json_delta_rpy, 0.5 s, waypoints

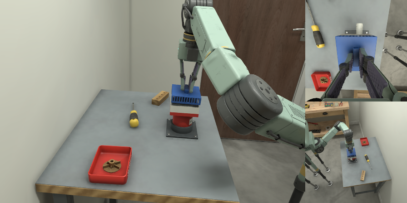R 580 -226 174, 3 -3 -100, -99 16 -3, 13. Base. Camera 774 525 473, -10 -90 -43, -100 9 4

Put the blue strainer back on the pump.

{"arm": {"position": {"x": 3.0, "y": -3.4, "z": -7.9}, "rotation": {"roll": 1.7, "pitch": 1.5, "yaw": 0.1}, "grip": 0.00}, "base": {"forward": 0.0, "left": 0.1, "turn_left": 0.0}}
